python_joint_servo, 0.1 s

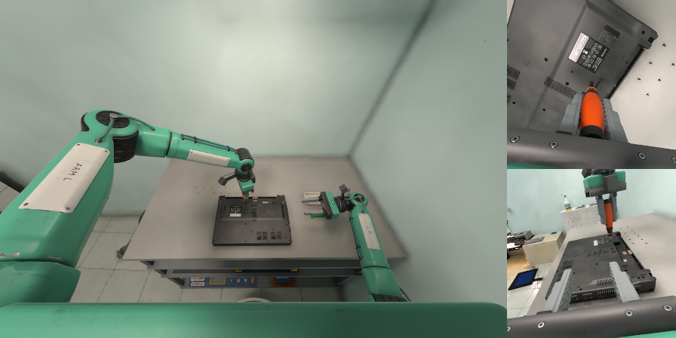R joints 10 18 6 79 -81 99 -90, 525 -228 118, -1 99 -12, 100 1 0, 50. L joints 92 14 -122 87 94 -59 1, 587 37 127, 0 0 -100, 94 34 0, 26. Torso joints 767. Base. Head 0 46. Camera 135 -1 759, 69 0 -72, 0 -100 0
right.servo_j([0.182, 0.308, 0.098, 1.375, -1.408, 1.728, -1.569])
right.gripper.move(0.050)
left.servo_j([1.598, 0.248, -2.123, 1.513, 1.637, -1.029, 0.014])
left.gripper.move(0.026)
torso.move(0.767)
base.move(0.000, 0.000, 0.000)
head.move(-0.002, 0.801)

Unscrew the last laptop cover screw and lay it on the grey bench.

right.servo_j([0.183, 0.307, 0.098, 1.372, -1.408, 1.728, -1.571])
left.servo_j([1.598, 0.240, -2.141, 1.506, 1.646, -1.011, 0.552])
left.gripper.move(0.000)
